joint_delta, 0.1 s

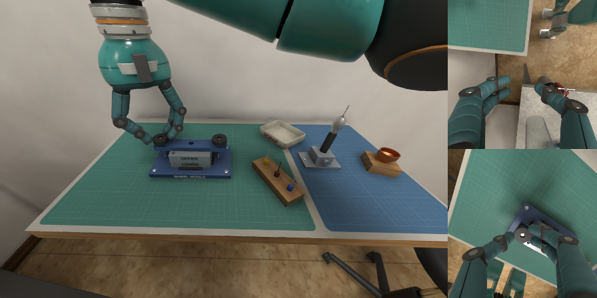R joints 76 0 -48 69 53 -105 126, 432 125 78, -2 1 -100, 56 -83 -2, 24, tips 0 -22 146, 12 18 146, -12 20 147. L joints 105 103 -109 137 -89 67 -126, 296 338 131, 0 0 -100, -100 -2 0, 38, tips 0 28 145, 12 -27 147, -12 -27 147. Torso joints 476. Base. Head 0 40. Camera 193 0 238, 76 0 -65, 0 -100 0

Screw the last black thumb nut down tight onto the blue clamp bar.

R507500506502505491503512t500495499i500510500m500505500 L500500500499500500500501t500500500i500500500m500500500 B500500500
